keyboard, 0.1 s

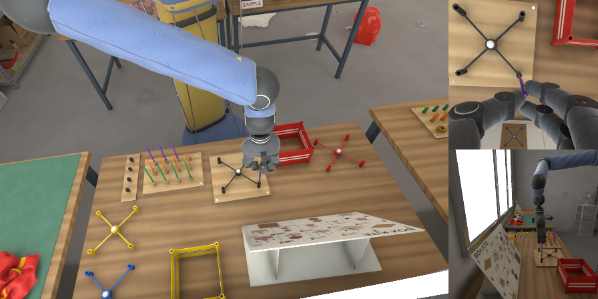R 80 692 438, 8 99 8, 99 -9 13, 0, tips 0 -8 176, 15 10 178, -15 6 177. Base. Camera 869, -5 80 60, 100 7 0

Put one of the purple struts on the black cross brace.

> f2
